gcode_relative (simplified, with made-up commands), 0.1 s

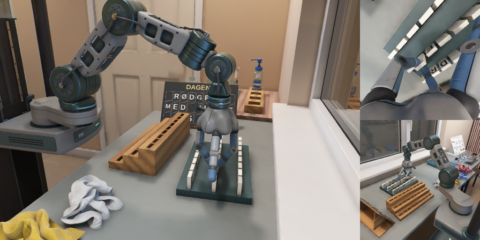R 662 -113 86, 0 -1 -100, 100 3 0, 6, tips 0 -12 158, 129 0 133, 0 13 158, -129 0 133. Base. Camera 718 -806 449, -21 92 -33, 97 23 1

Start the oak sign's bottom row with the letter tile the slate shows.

G91 G1 X-12.0 Y1.1 Z8.0 A0.2 B0.1 C3.0 S0.0
